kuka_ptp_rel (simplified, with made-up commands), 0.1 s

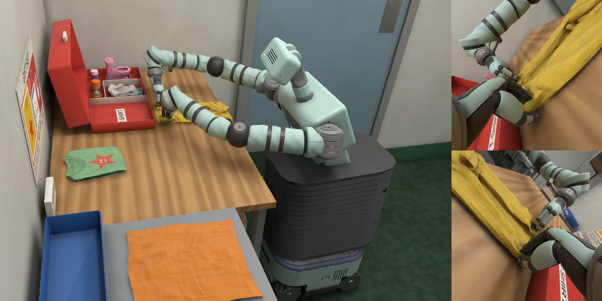R joints 95 74 -48 59 160 -115 -41, 661 -351 800, 4 4 -100, 0 100 4, 0, tips 13 35 103, 18 46 105, 3 44 104. L joints 118 9 -54 41 115 -72 -22, 652 -217 796, 10 -16 -98, 1 99 -16, 21, tips 13 -24 104, 17 -58 105, 4 -57 105. Torso joints 31. Base. Camera 917 1317 1671, -27 -79 -55, -96 28 7

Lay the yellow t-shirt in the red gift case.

L: GRIP(16.8)
L: SET_thumb({thumb_x 0.2, thumb_y -7.3, thumb_z -1.3})
L: SET_index({index_x 0.0, index_y 2.7, index_z -0.1})
L: SET_middle({middle_x 0.0, middle_y 1.5, middle_z -0.2})
